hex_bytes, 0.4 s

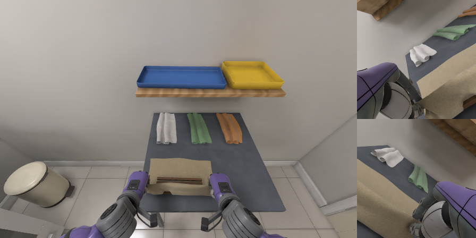R 131 571 193, 0 98 21, 0 -21 98, 0, tips 16 45 122, 21 56 125, 4 55 124, -12 52 122. L -129 572 201, 0 98 21, 0 21 -98, 0, tips 16 -44 122, 21 -57 125, 4 -55 124, -13 -52 122. Base. Head 0 45. Camera 631, 0 70 71, 100 0 0

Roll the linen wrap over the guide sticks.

8007217EC7D57FE7FFFFE8008008008008008008008008008008008007FF8D27EF8378007FEFFF800800800800800800800800800800800800800800800800800
